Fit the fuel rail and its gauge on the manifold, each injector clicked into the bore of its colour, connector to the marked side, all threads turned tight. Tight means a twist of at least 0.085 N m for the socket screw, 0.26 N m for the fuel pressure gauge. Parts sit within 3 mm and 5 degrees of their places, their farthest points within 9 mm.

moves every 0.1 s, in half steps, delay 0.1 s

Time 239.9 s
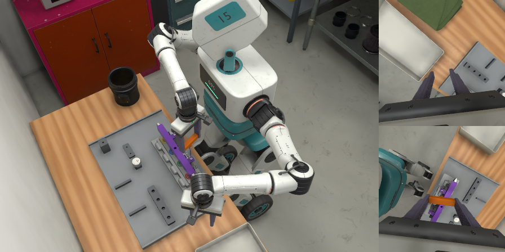C555 R489809447500600500436500423078e466739518 L501818372500600500403500524050e573765385

R500494500498412501500
R498500501500398500500
R498500501500394500500
R500500500500394500500
R500500500500394500500
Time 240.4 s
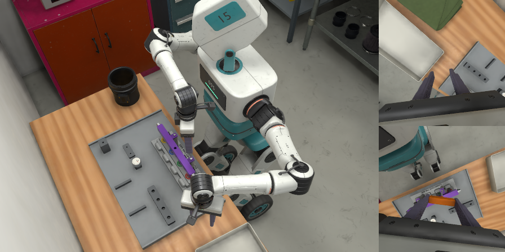C555 R489808447500600500509500400078e462745517 L501818372500600500403500524050e573765385

R500500500500394500500
R500500500500394500500
R500500500500394500500
R500500500500394500500
R500500500500394500500
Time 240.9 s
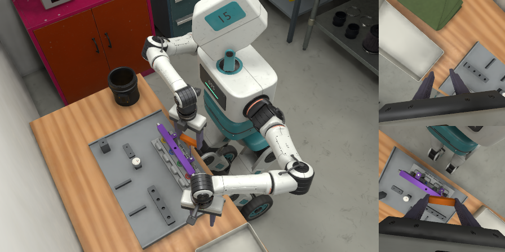C555 R489808447500600500589500454078e458751514 L501818372500600500403500524050e573765385

R500500500500394500500
R500500500500394500500e500502500
R502500499500394500500
R500500500500394500500e500498500
R500502500500394500500e500496500
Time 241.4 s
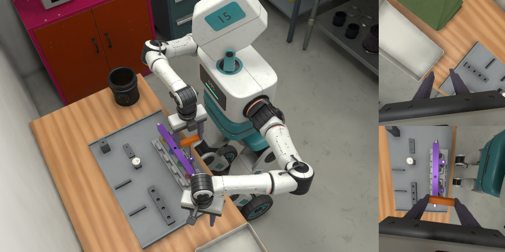C555 R489807447500600500586500551078e457755513 L501818372500600500403500524050e573765385

R499500498500394500500e500500500
R500500500500394500500e502498499
R500500500500394500500
R500500500500394500500e500500500
R500500500502394499500e504496500
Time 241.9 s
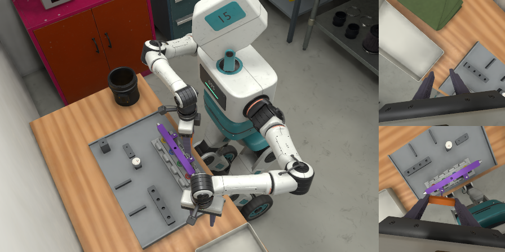C555 R489808447500600500502500600078e457755513 L501818372500600500403500524050e573765385

R500498500500394500500
R502500499500394500500e502498499
R500500500500394500500
R500500500500394500500e502498499
R500500500500402500500e503494501
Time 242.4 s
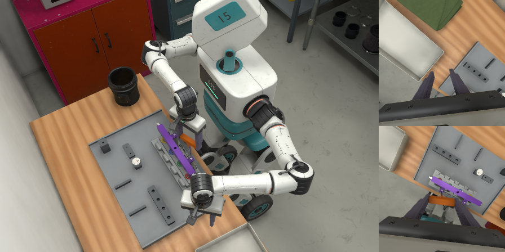C555 R489808447500600500416500555078e457755513 L501818372500600500403500524050e573765385

R500498500500440500500
R500500500500478500500
hold
hold
R502504499
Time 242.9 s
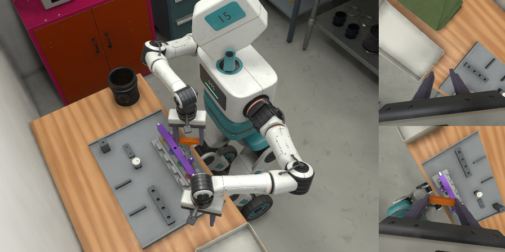C555 R489808447500600500401500510078e457755513 L501818372500600500403500524050e573765385

R502508499
R500510500
R500510500500508500500
R500506500500544500500
R500502500500580500500
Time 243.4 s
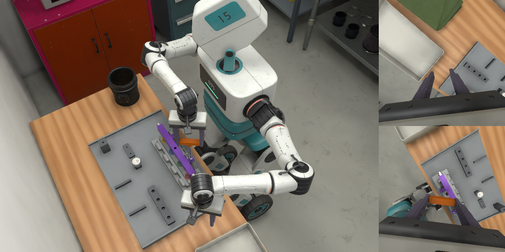C555 R489810447500600500401500513078e457756513 L501818372500600500403500524050e573765385

R500502500500598500500e508476510
R500502500500602500500
R500502500500602500500
R500502500500602500500
R500502500500602500500
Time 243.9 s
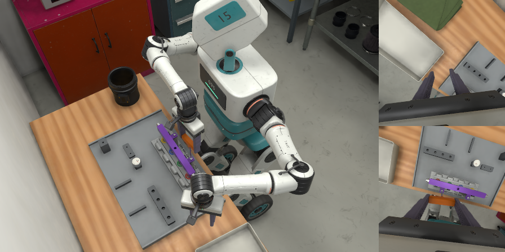C555 R489810447500600500447500585078e459750515 L501818372500600500403500524050e574765385

R501502502500602500500e515474510
R501502502500602500500
R500502500500602500500
R500502500500602500500
R500502500500602500500e524472507
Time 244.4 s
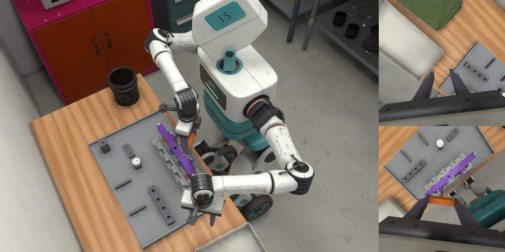C555 R489810447500600500540500592078e462744517 L501818372500600500403500524050e573765385

R502502499500602500500e519480505
R502502499500602500500e510492501
R500502500500602500500e499502498
R500502500500602500500e497500499
R500502500500602500500e499500498
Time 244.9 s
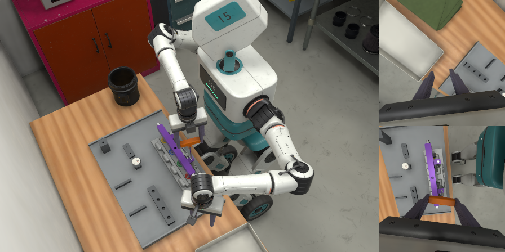C555 R489810447500600500598500518078e466740518 L501818372500600500403500524050e573765385

R500502500500602500500e499502498
R500502500500602500500e499504498
R500502500500602500500e497504499
R500502500500602500500e496504497
R500502500500602500500e499500498
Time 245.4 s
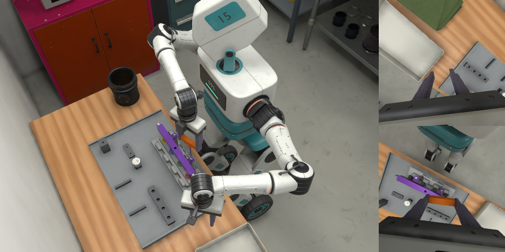C555 R489810447500600500570500429078e466740518 L501818372500600500403500524050e573765385

R500502500500602500500e499502498
R502502499500602500500e502500499
R500502500500602500500e499502498
R500502500500602500500e494508497
R500502500500602500500e496504497
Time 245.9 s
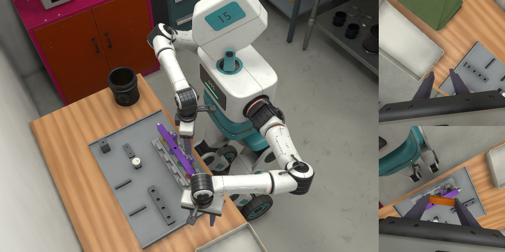C555 R489810447500600500480500402078e466740518 L501818372500600500403500524050e573765385

R500502500502594499500
R500502500500558500500
R502502499500520500500
hold
R500502500
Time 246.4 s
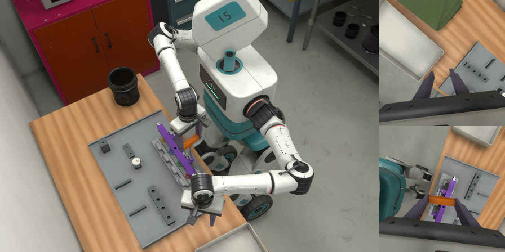C555 R489810447500600500425500433078e466739518 L501818372500600500403500524050e573765385

R500500500
R500492500500498500500
R500484500500486500500
R500482500500450500500
R500492500500412500500
R500498500500396500500
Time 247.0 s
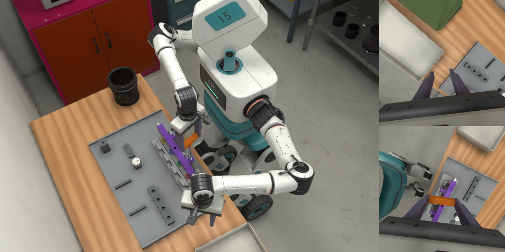C555 R489808447500600500438500421078e466740518 L501818372500600500403500524050e573765385

R500498500500394500500
R500498500500394500500
R500498500500394500500
R500498500500394500500
R500498500500392500500
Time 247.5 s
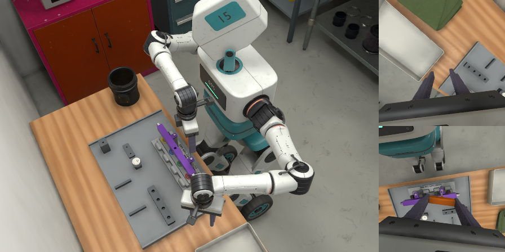C555 R489807447500600500533500406078e461747516 L501818372500600500403500524050e573765385

R500500500500392500500
R500500500500394500500
R500498500500394500500
R500498500500392500500e496510497
R500498500500392500500e500502500
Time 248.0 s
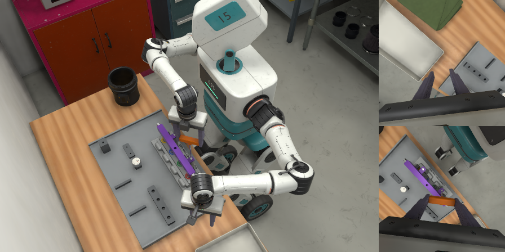C555 R489807447500600500598500479078e458753513 L501818372500600500403500524050e573765385

R499498498500394500500e500502500
R499498498500394500500e501496502
R500496500500400500500
R500482500500438500500e506488503
R494472501500476500500e512472509
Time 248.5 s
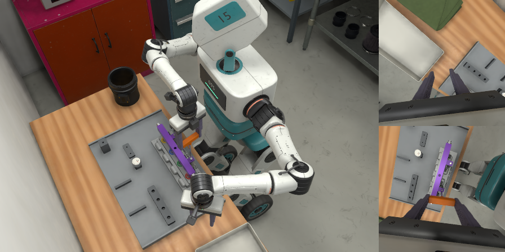C555 R489806447500600500571500571078e458753513 L501818372500600500403500524050e573765385

R465472510500484500500e494480522
R431480520500476500500
R412492526500470500500
R406500529500466500500
R403504531502464499500e461508545
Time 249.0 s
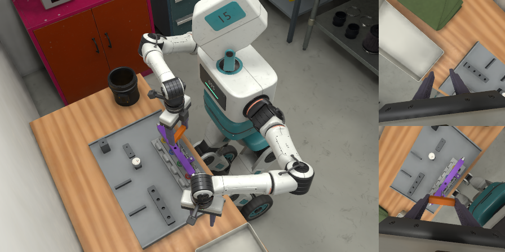C555 R476800450500600500550500586078e453751520 L501818372500600500403500524050e573765385

R402506529500466500500e468500545
R401504528501466502500e471506539
R402504529501464502500
R402504529501464502500
R402506529501466502500e483508530
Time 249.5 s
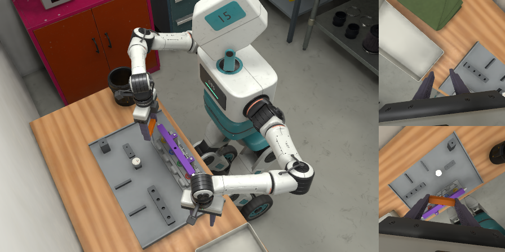C555 R449802459501600500519500598078e443754531 L501818372500600500403500524050e574765385

R402506529500466500500e488500527
R404504528498464501500
R404504528499464503500
R402504529501464502500
R402504529501464502500
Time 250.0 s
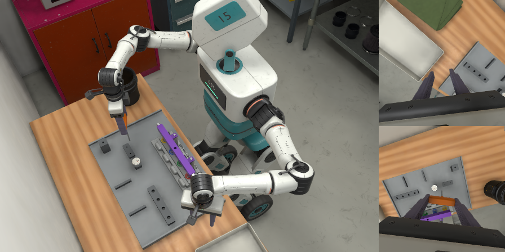C555 R422803467501600500486500599078e439757537 L501818372500600500403500524050e574765385

R404506528501466502500
R404510528501466502500
R409518525501466502500
R435546518499476503500
R464570509499486503500
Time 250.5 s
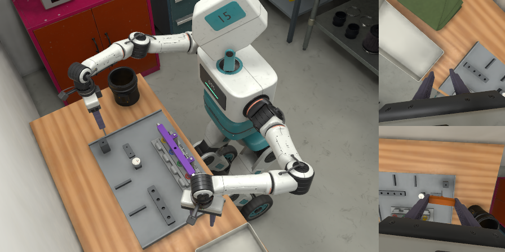C555 R396806475501600500455500589078e440762531 L501818372500600500403500524050e574765385

R483564503
R497542499
R502520499
hold
hold
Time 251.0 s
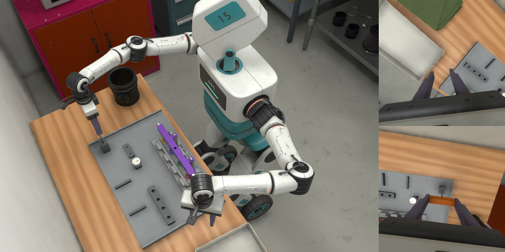C555 R391819477500600500449500586078e435768535 L501818372500600500403500524050e574765385

hold
R502510499
R502522499
R500534500
R500542500
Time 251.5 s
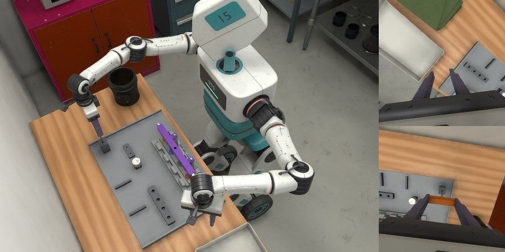C555 R391823477500600500449500586078e435769536 L501818372500600500403500524050e573765385

R500552500
R500554500
R500544500
R500528500
R500512500
